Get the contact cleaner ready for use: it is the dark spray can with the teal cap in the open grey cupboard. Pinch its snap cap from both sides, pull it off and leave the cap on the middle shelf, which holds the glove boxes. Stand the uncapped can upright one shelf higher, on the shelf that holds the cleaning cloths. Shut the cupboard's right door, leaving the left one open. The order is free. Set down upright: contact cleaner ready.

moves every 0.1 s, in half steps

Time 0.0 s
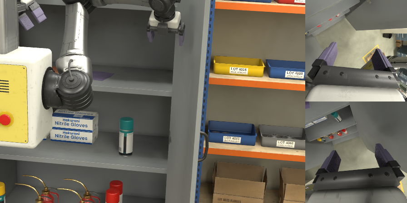C516 R517571683512581557597503475094e440540695 L393572742556583503562461432094e325603734

hold
R505496483496504498500 L505502502503500499500
R514488458494512495500 L515506505505500498500e494496499
R523482434489520491500 L529512509506502496500e494492499
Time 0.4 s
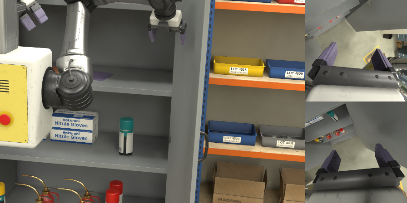C516 R520569677517583553595500469094e441539695 L396573743557582505561462431094e324603734

R527478416485524489500 L538514513509502495500e494490499
R530476408483526488500 L544516513514502493500e494492499
R532474405483528488500e518492495 L548518515514500493500e494492499
R532474405483528488500e537492486 L548520515514500493500e496490500
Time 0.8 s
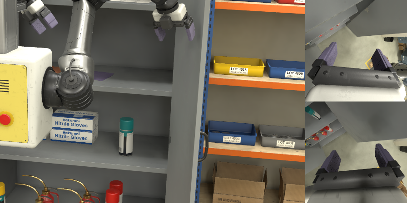C516 R526564657534586538587487452094e447536692 L405577746560579512559466427094e323601734

R532472405483528490500 L548518515514502493500e506498501
R532472405483528488500 L546514514514502493500e513504501
R530474404483528488500 L543516512511502494500
R527476409485526489500 L533514510509502495500
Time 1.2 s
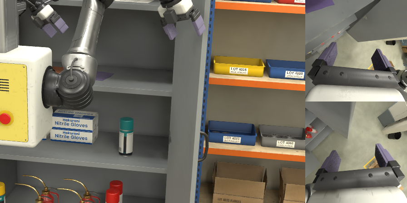C516 R532558636547586519574474438094e457533689 L415580749564575518556470423094e326601734

R525478419487524490500 L526510510507500494500
R520482435488518492500 L521506507506500496500
R515486452490514493500 L517506505505500498500
R509492471494510495500 L511504505
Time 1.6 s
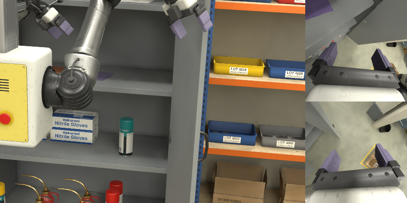C516 R536555623554584506564465431094e464531685 L419582751566572521555472421094e328602734

R503496488 L504502502
hold
hold
hold
B500498495
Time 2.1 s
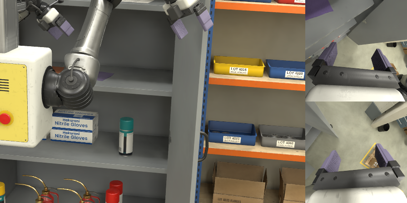C516 R536554622554584505563464431094e465531685 L420582751566572521555472421094e328603734

B500494482
B500488464
B501482449
B501478440
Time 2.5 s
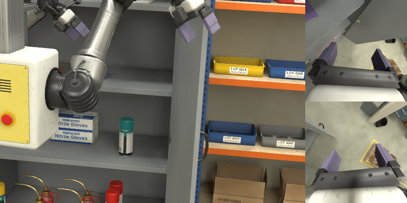C516 R541554604554584499554464424094e475531677 L440582745568572513546472415094e344603739

B502476435
R501500498 B504477436
B504480443
B503485454
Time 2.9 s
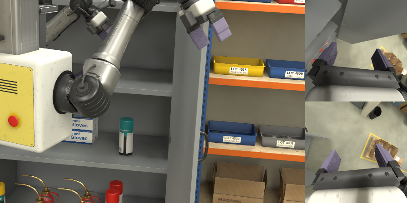C516 R545554576553584489539464415094e494531659 L472582734569572500529472409094e377603745

B503491470
B502497488
hold
hold
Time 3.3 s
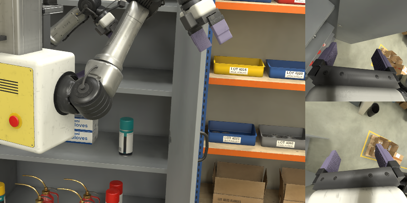C516 R545554571553584487536464414094e498531654 L477582731569572498526472408094e386602746

hold
hold
hold
hold
hold
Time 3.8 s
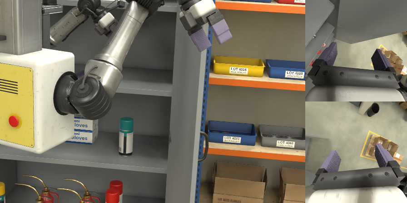C516 R545554571553584487536464414094e498531654 L477582731569572498526472408094e386603746

R500504500 L500504500
R500512500e500512500 L500512500e500512500
R500520500e500522500 L500520500e500520500
R500526500e500530500 L500526500e500528500
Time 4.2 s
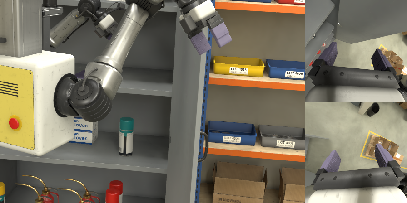C516 R545557571553584487536464414094e498534654 L477584731569572498526472408094e386605746

R500534500e500534500 L500532500e500534500
R500542500e500540500 L500542500e500542500
R500548500e500542500 L500550500e497548501
R500548500e501542503 L500550500e497548501
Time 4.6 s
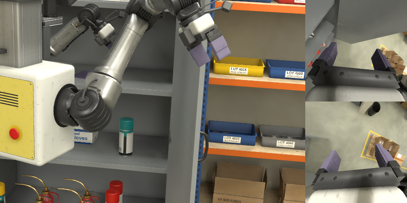C516 R545564571553584487536464414094e498542654 L477592731569572498526472408094e385614746

R500542500e502540501 L500542500e500542500
R500540500e500540500 L500538500e500538500
R500542500e500542500 L500542500e500540500
R500544500e500542500 L500544500e500542500
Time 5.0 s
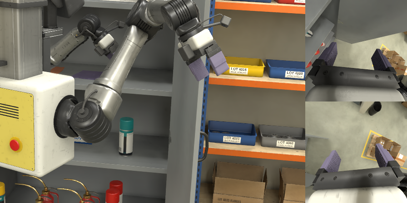C516 R545574571553584487536464414094e498551654 L477601731569572498526472408094e385623746

R500540500e500540500 L500540500e500540500
R500536500e498538499 L500536500e500538500
R500538500e500540500 L500538500e500540500
R500540500e500540500 L500540500e500540500
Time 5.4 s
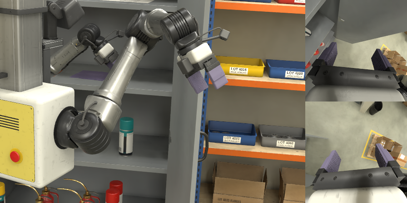C516 R545584571553584487536464414094e498560654 L477611731569572498526472408094e385632746

R500540500e500540500 L500538500e500538500
R500542500e500540500 L500540500e500540500
R500540500e500540500 L500542500e500542500
R500538500e500540500 L500540500e500540500
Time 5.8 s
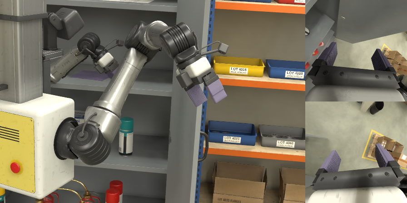C516 R545593571553584487536464414094e498569654 L477620731569572498526472408094e385641746

R500538500e500540500 L500538500e500538500
R500542500e500540500 L500540500e500540500
R500540500e500540500 L500540500e500540500
R500538500e500540500 L500538500e500538500
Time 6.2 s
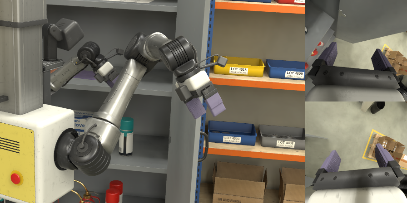C516 R545601571553584487536464414094e498578654 L477628731569572498526472408094e385650746

R500538500e500540500 L500540500e500540500
R500542500e500540500 L500542500e500542500
R500542500e500540500 L500542500e500542500
R500540500e500540500 L500540500e500540500
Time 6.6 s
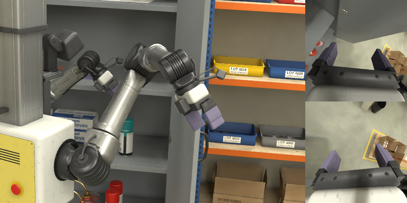C516 R545611571553584487536464414094e498586654 L477638731569572498526472408094e385658746

R500538500e500540500 L500538500e500538500
R500538500e500540500 L500538500e500538500
R500538500e500540500 L500538500e500540500
R500540500e500540500 L500538500e500540500
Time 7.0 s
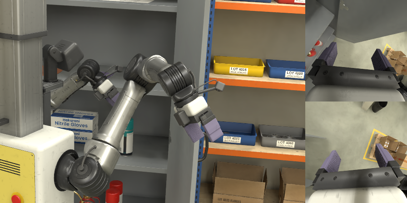C516 R545619571553584487536464414094e498595654 L477647731569572498526472408094e385667746

R500540500e500540500 L500540500e500540500
R500538500e498540499 L500538500e500538500
R500534500e498540499 L500534500e503536499
R500526500e499536497 L500528500e503530499
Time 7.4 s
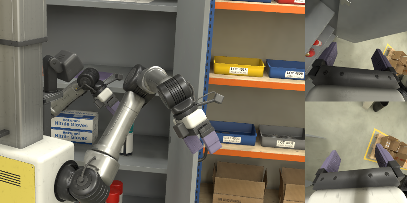C516 R545627571553584487536464414094e498604654 L477654731569572498526472408094e385675746

R500518500e498524499 L500520500e503522499
R500512500e500512500 L500510500
hold
R500502500
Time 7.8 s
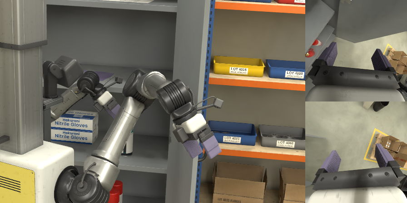C516 R545630571553584487536464414094e498607654 L477657731569572498526472408094e386678746

hold
hold
R485492500495508498500 L500512511503496497500
R468480499489518495500 L500522524505494494500
R454472499485526493500 L499530537506490492500
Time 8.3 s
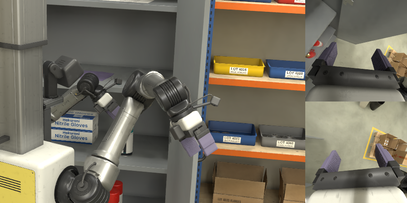C516 R541628571553582480530460413094e497609657 L477660733571571501528473408094e384681746

R451468498484528493500 L499536546509488489500
R447464496482530492500 L500542548512486488500
R447464496482532492500 L500542548512486488500
R446466498482532492500 L498542549510488487500
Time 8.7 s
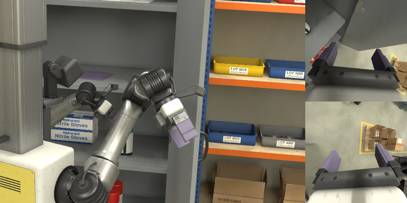C516 R530620570551575458507447415094e496615665 L477668744576564513535478409094e378688748

R445466500481530494500 L497542551511488485500
R443464501481530494500 L493542550514490484500
R443464501480532491500 L492542547515494485500
R443464505480532491500 L488542547515498485500
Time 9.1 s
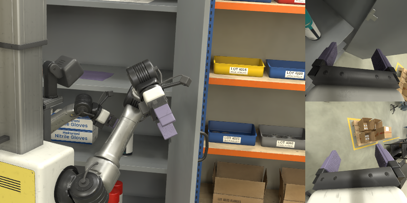C516 R519613570544566439488437423094e498622671 L476676753580555523539482410094e371698747

R441466509482532492500 L488540547514498484500
R440466513484532493500e525534513 L485538548514498484500
R438466516482530492500e526534510 L485538548515498485500
R437466524483530490500 L485538548515498487500
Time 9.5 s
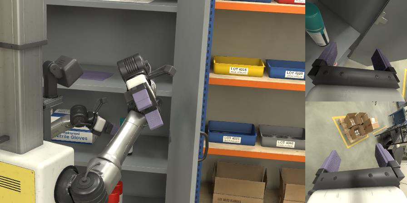C516 R504605573530552420465428440094e502630674 L473685765586540531538488408094e363708746

R434468530483532490500 L487538549512496488500
R434468536483532490500 L488536552512494488500
R432468544485532489500 L487536553511494490500
R428470553485532489500 L487536553509492491500
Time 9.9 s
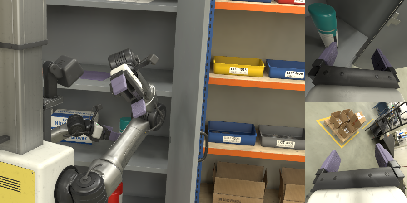C516 R490597581514539409446426460094e506637677 L470694776588530537540493409094e357715743

R425472561483532488500e523532503 L487534553510492491500
R425472565483532488500e522526499 L487534553510492491500
R424472567485532489500e516518498 L487534553509492491500
R423472569486532487500e514512498 L489532550509492491500
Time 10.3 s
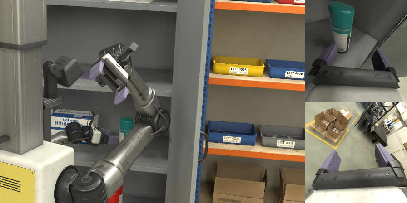C516 R473591595495527404433428483094e509642678 L467701788587521544545497411094e355720741

R425472570486532487500e513506495 L489530545510492493500
R429472565485530489500e510500493 L490524537508494492500
R435476558487526490500e508496492 L492520532505496494500
R449482545491520491500 L494516524503496497500
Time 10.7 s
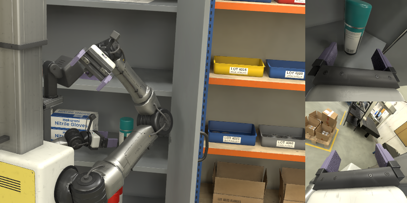C516 R458586610477518404425434506094e511643677 L465707796586514549549499413094e355723740

R466488531494514495500 L497510516503496497500
R483492514496508498500 L499506508
hold
hold
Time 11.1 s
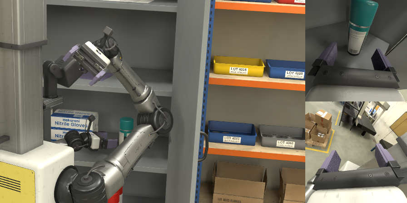C516 R453584614471516406424436513094e511642676 L465708799586512550551500414094e355724739

hold
L523502512
L547504523500502500500
L558504528
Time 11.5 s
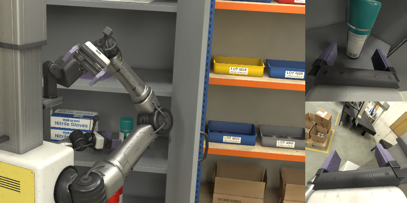C516 R453584614471516406424436513094e511642676 L471709802586512549550500413094e360722740

L555506529
L551508529
L547508527501500503500
L541506525
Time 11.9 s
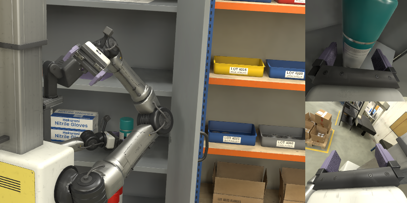C516 R453584614471516406424436513094e511642676 L481710807586512549550500413094e372715742

L535504520500500500500
L519502511
hold
hold
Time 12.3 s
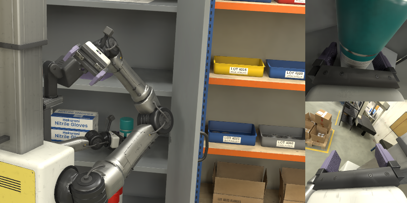C516 R453584614471516406424436513094e511642676 L486711810586512549550500413094e378711742

L497502501500500500460
L499500502500500500460
L500500500500500500460
hold
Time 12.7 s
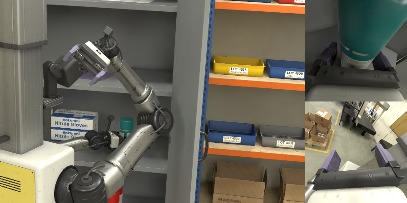C516 R453584614471516406424436513094e511642676 L486711810586512549550500413090e378711742

hold
L500500500500500500460
L500500500500500500460
L502500501500500500460
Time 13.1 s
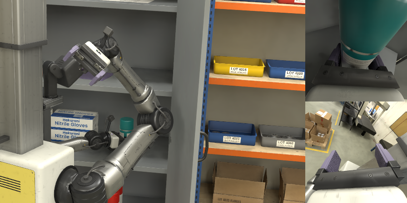C516 R453584614471516406424436513094e511642676 L486711810586512549550500413066e378711742

L500500500500500500490
L500500500500500500490
L500500500500500500490
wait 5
R491494529496510494500 L493488497
R482484560494518489500 L484478491e479504504
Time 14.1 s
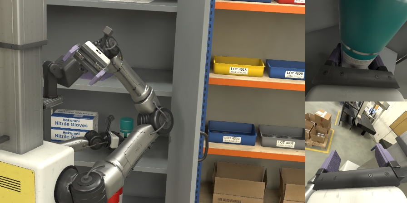C516 R452583616469515406423438515094e512642676 L485710810586512549550500413066e377711742

R477478582491524485500 L479468488e473502506
R472476593490528483500 L479462484
R470474601490530483500 L483462475500504500500
R470476601490530483500 L490464463500510500500
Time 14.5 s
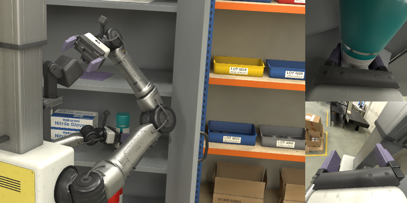C516 R447578636453514413421449535094e513640674 L481703806587513548549500413066e371712743

R471478599490530483500e498472484 L497468453500514500500
R475482596491532481500 L504470443500516500500
R481488592491532481500 L508472438500518500500
R484494585493530482500 L508472438500520500500
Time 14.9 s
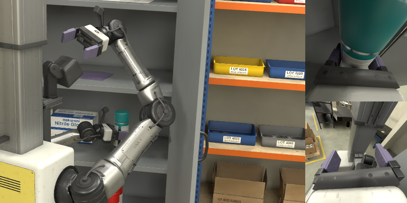C516 R442574657436515425426463556094e512635671 L481697794592513538539500408066e366711744

R488498582494530480500 L505470441501520498500
R491504579494532480500 L502468442500518500500e481478509
R494510576496532479500 L499466443500516500500e481478509
R498514574496530479500 L495462443500516500500e482480507
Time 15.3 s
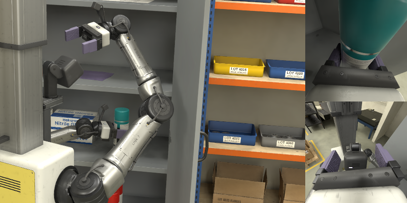C516 R440575674424523440436477573094e511630669 L481690781596512526526500403066e362707746

R500516570496530479500 L490460448500514500500e480480506
R503520567496530479500 L486458452500512500500
R506524564496530479500 L483456455500512500500
R509528563497530477500 L480452456500512500500
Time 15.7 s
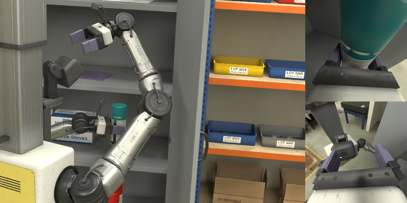C516 R440579689417534457450489586094e510627667 L478682770598513516517500401066e357703747

R511530560499530478500 L477454457500510500500
R512530558499530478500 L477454459501510498500
R514532557499530478500e499484487 L479454460500510500500
R515534555499530478500e499484487 L479452458500510500500
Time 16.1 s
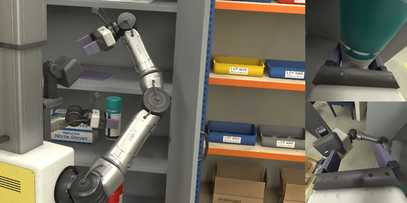C516 R443586702416548475470497595094e509624665 L473672760599513509509500400066e353699748

R517534556499528478500e496486489 L479452460500508500500
R517536556499528478500e494488495 L479454460500508500500
R516536553500528476500 L477454459500510500500
R518536554500530476500 L477452459500510500500
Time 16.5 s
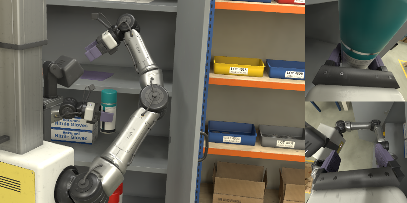C516 R447594714422562492490501600094e508621663 L468662751599513502502500400066e350693749

R519536555499530478500 L477452459500510500500
R519536555499528478500 L479454460500510500500
R520536553499528478500 L480458462500508500500
R518534552499528478500 L481460465501508498500e493474501
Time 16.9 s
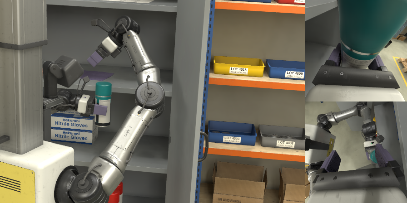C516 R451602725433574507513502599094e505620664 L463652742599513496496500400066e348688750

R518532548498526479500 L484468471500508500500e488478501
R516528542497524481500 L488474477500506500500
R513520534500520485500 L490478483500504500500
R509514524500514489500 L493482486
